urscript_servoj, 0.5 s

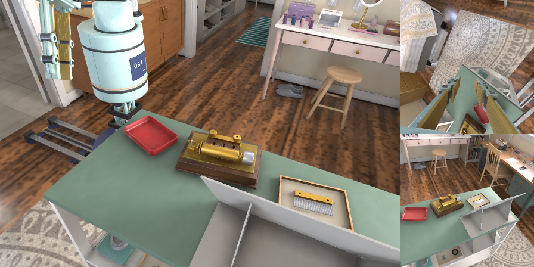R joints 63 15 141 12 -6 -98, 302 -552 255, 21 -45 -87, -34 80 -50, 46. Torso joints 165. Base. Camera 872 -965 576, -28 71 -65, 91 41 4
servoj([1.1016, 0.2642, 2.4553, 0.2011, -0.1027, -1.7104])
rq_move(188)
set_torso([0.165])
set_base([0.000, 0.000, 0.0000])

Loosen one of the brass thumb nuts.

servoj([0.9883, 0.2908, 2.3860, 0.2741, 0.0078, -1.1348])
rq_move(209)
set_base([0.000, 0.000, -0.0001])
